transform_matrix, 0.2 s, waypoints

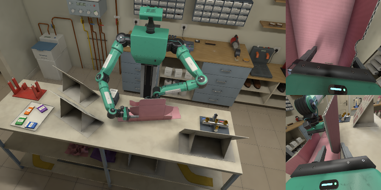R 616 -13 96, -35 91 -23, 94 35 -2, 51. L 456 129 13, 2 0 -100, -97 -23 -2, 110. Base. Camera 1627 155 1308, -71 -9 -70, -16 99 4
right matrix: -0.065 0.935 -0.348 0.616 0.225 0.353 0.908 -0.013 0.972 -0.020 -0.234 0.096; gripper: 0.051
left matrix: 0.229 -0.973 0.022 0.456 -0.973 -0.229 0.004 0.129 0.001 -0.023 -1.000 0.013; gripper: 0.110
base: 0.000 0.000 0.000

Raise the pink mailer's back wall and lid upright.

right matrix: -0.163 0.942 -0.294 0.610 0.285 0.330 0.900 -0.011 0.945 0.063 -0.322 0.081; gripper: 0.040
left matrix: 0.220 -0.975 0.002 0.456 -0.975 -0.220 0.000 0.129 0.001 -0.002 -1.000 0.002
